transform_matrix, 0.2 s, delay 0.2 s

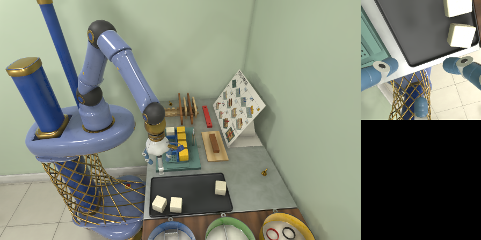R 369 -303 167, 0 2 -100, -80 -60 -1, 61, tips 0 -39 147, 33 19 147, -33 19 147. Base. Camera 420 -879 817, 5 80 -60, 100 -8 -2
matrix: 0.599 -0.801 -0.004 0.369 -0.801 -0.599 0.020 -0.303 -0.018 -0.009 -1.000 0.167; gripper: 0.061; thumb: 0.000 -0.039 0.147; index: 0.033 0.019 0.147; middle: -0.033 0.019 0.147
base: 0.000 0.000 0.000

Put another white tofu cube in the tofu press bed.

matrix: 0.514 -0.858 -0.005 0.356 -0.858 -0.514 0.012 -0.387 -0.013 -0.002 -1.000 0.130; index: 0.034 0.019 0.147
